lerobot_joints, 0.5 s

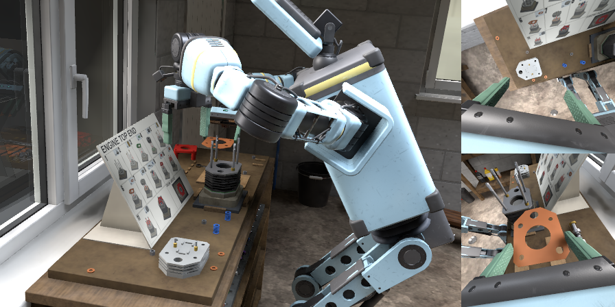R joints 114 72 -95 106 -46 58 -75, 470 -254 182, 0 77 -64, 100 0 0, 103. L joints 147 64 -94 112 -71 104 20, 439 328 341, -1 0 -100, -51 -86 1, 110. Torso joints 363. Base. Camera 128 1473 665, 16 -94 -29, -98 -19 7
{"right_j1.pos": 113.6, "right_j2.pos": 71.8, "right_j3.pos": -94.6, "right_j4.pos": 105.5, "right_j5.pos": -46.3, "right_j6.pos": 57.6, "right_j7.pos": -74.7, "right_grip.pos": 94, "left_j1.pos": 147.1, "left_j2.pos": 63.6, "left_j3.pos": -94.1, "left_j4.pos": 111.7, "left_j5.pos": -70.8, "left_j6.pos": 104.2, "left_j7.pos": 19.5, "left_grip.pos": 100, "t1.pos": 362.7, "forward.pos": 0.0, "left.pos": 0.0, "turn_left.pos": 0.0}

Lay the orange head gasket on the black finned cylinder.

{"right_j1.pos": 125.4, "right_j2.pos": 72.0, "right_j3.pos": -92.4, "right_j4.pos": 120.0, "right_j5.pos": -48.9, "right_j6.pos": 56.2, "right_j7.pos": -53.8, "right_grip.pos": 85, "left_j1.pos": 147.2, "left_j2.pos": 63.6, "left_j3.pos": -94.0, "left_j4.pos": 111.6, "left_j5.pos": -70.7, "left_j6.pos": 104.3, "left_j7.pos": 19.5, "left_grip.pos": 100, "t1.pos": 361.6, "forward.pos": 0.0, "left.pos": 0.0, "turn_left.pos": 0.0}
